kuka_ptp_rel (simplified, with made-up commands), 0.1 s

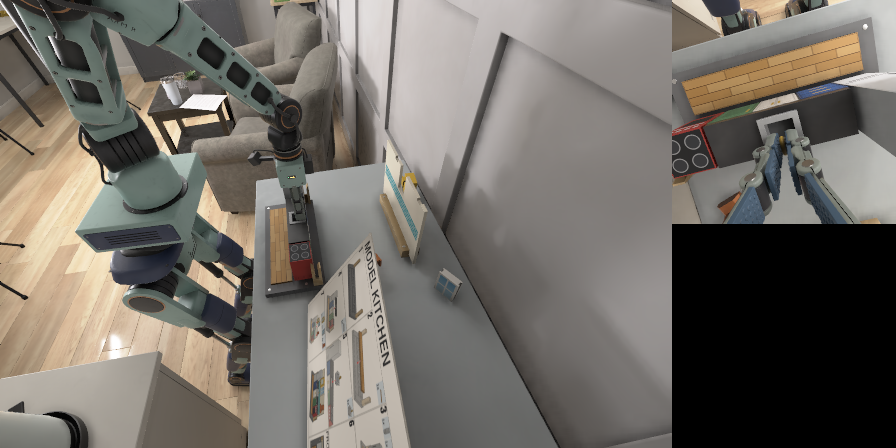R joints 56 31 59 133 -45 39 35, 369 -26 134, 0 0 -100, -4 100 0, 9. Torso joints 400. Base. Camera 429 -610 698, 4 68 -73, 99 -12 -5

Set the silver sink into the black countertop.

PTP_REL {A1 -0.02, A2 0.04, A3 0.01, A4 -0.08, A5 0.03, A6 0.08, A7 -0.04}
GRIP(16.0)
